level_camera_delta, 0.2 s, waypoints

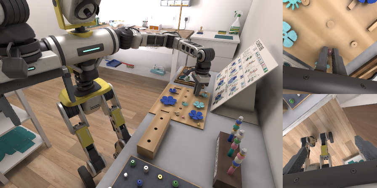R -227 220 272, 0 100 0, -73 0 -68, 110. L 294 433 657, 0 100 0, -2 0 100, 12. Base. Camera 457, 0 56 83, 100 0 0

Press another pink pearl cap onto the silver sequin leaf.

L500499500499499500488
